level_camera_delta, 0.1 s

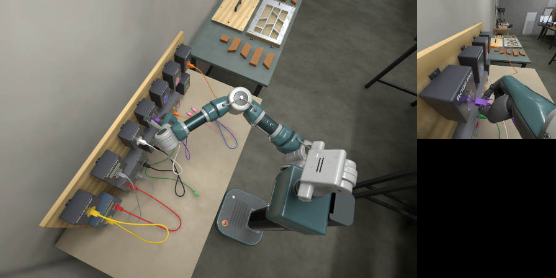R -151 896 469, -51 80 30, 52 1 86, 1, tips 18 35 124, 20 58 125, 6 45 63, -11 43 56, -22 42 51. Base. Camera 1211, 8 91 40, 100 -9 0

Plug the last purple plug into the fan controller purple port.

R496500502500500500499t503519493i500481492m500500500r501501500l500500500 B500500500
